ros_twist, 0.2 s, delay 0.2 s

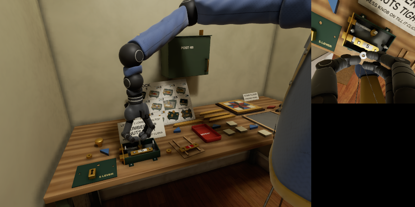R 632 55 105, 0 -1 -100, -15 -99 1, 7, tips 0 -17 159, 15 16 161, -15 9 159. Base. Camera 160 427 484, 66 -68 -34, -73 -68 -5

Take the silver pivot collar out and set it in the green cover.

twist: {linear: {x: 0.052, y: 0.173, z: -0.001}, angular: {x: 0.01, y: -0.02, z: 1.50}}
gripper: {position: 0.000}
thumb: {thumb_x: 0.000, thumb_y: 0.000, thumb_z: 0.000}
index: {index_x: 0.000, index_y: 0.000, index_z: 0.000}
middle: {middle_x: 0.000, middle_y: 0.000, middle_z: 0.000}
cmd_vel: {linear: {x: 0.000, y: 0.000}, angular: {z: 0.00}}
